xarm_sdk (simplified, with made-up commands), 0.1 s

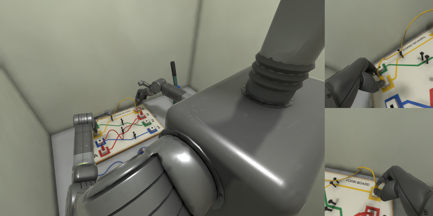R 651 -125 82, 12 50 -86, 97 -23 0, 1, tips 15 35 124, 16 58 126, 7 45 63, -10 43 56, -22 42 51. L 613 166 63, 12 -9 -99, -99 9 -13, 1, tips 16 -36 124, 16 -59 125, 7 -45 63, -11 -43 56, -22 -42 51. Base. Camera -55 244 674, 60 -50 -63, -63 -78 1
right.set_servo_cartesian([650.8, -125.0, 82.2, -179.8, -30.8, 76.4])
right.set_gripper_position(9)
right.move_thumb(15.2, 35.4, 124.4)
right.move_index(15.9, 58.0, 125.8)
right.move_middle(6.8, 44.8, 62.9)
right.move_ring(-10.0, 43.0, 55.8)
right.move_little(-22.2, 42.2, 51.1)
left.set_servo_cartesian([613.4, 166.1, 63.3, -172.4, -4.4, -95.9])
left.set_gripper_position(8)
left.move_thumb(15.8, -36.1, 124.3)
left.move_index(15.7, -58.8, 125.2)
left.move_middle(6.6, -45.2, 62.5)
left.move_ring(-10.5, -42.6, 55.6)
left.move_little(-22.2, -42.1, 51.0)
base.move(0.0, 0.0, 0.0)

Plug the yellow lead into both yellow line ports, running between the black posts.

right.set_servo_cartesian([650.7, -124.9, 82.9, -179.2, -35.2, 75.1])
right.set_gripper_position(0)
right.move_thumb(16.5, 48.6, 120.5)
right.move_index(18.7, 43.4, 120.6)
right.move_ring(-10.2, 43.2, 55.7)
right.move_little(-21.9, 42.2, 51.1)
left.set_servo_cartesian([612.0, 168.9, 56.0, -172.8, -4.0, -95.8])
left.set_gripper_position(2)
left.move_thumb(13.9, -46.6, 121.2)
left.move_index(17.7, -45.2, 120.4)
left.move_middle(6.5, -45.3, 62.6)
left.move_ring(-10.7, -42.8, 55.3)
left.move_little(-21.8, -42.2, 51.1)
base.move(0.2, 0.0, 0.0)
